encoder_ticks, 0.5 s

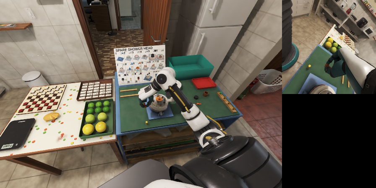R joints 13 36 114 72 -97 -45, 412 -265 153, 0 0 -100, 32 95 0, 0, tips 15 35 124, 17 58 125, 6 44 65, -10 41 58, -21 39 53. Torso joints 439. Base. Camera 61 -44 701, 59 -33 -73, -48 -87 0
2192,2459,3347,2871,943,1540,0,15,35,124,17,58,125,6,44,65,-10,41,58,-21,39,53,439,0,0,2048

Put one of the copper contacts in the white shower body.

2309,2557,3097,2953,946,1389,0,16,45,121,18,48,122,6,45,63,-11,42,56,-21,40,51,439,0,0,2048
